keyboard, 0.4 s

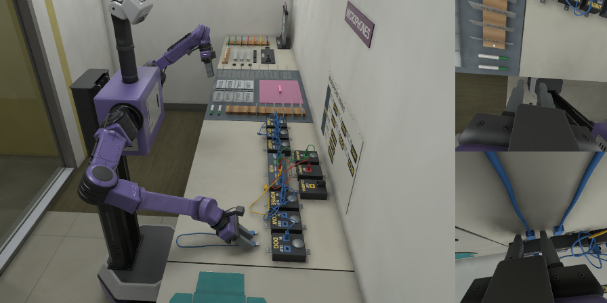R 72 929 877, 71 70 1, -1 0 100, 34. L -89 687 1811, 19 96 -23, -12 -21 -97, 28. Base. Camera 951, 0 54 84, 100 0 0

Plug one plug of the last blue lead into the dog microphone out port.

R> w1 x34
